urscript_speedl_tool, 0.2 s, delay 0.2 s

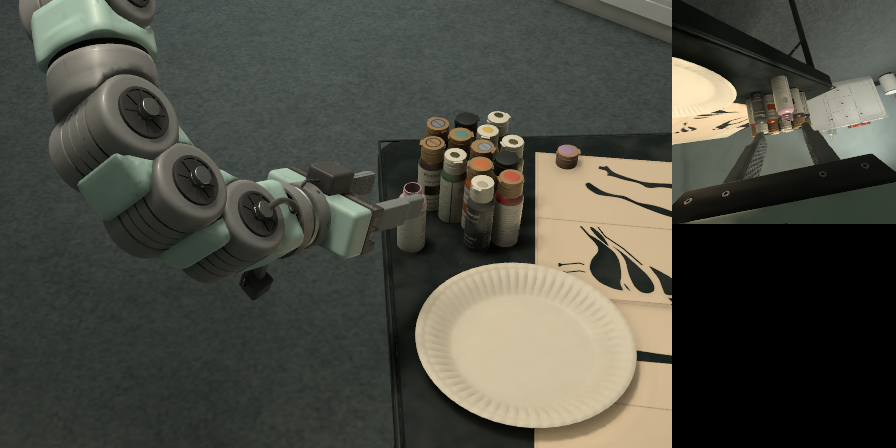R 38 606 736, 58 42 70, -77 0 64, 54. Camera 1436, -2 66 75, 100 3 0

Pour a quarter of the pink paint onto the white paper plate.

speedl(in_tool([0.060, 0.014, 0.067, 0.00, 0.00, 0.00]), a=5)
rq_move(130)
